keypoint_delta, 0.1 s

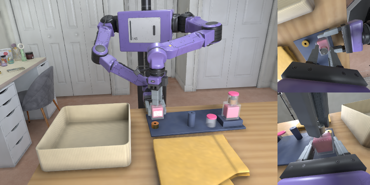R 66 451 839, 11 25 -96, -99 0 -12, 62. L 67 394 834, 0 100 1, 41 -1 91, 34. Camera 491, -1 39 92, 100 4 0

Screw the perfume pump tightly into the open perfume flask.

R500500500490500499510500501 L500500501499500500499500499
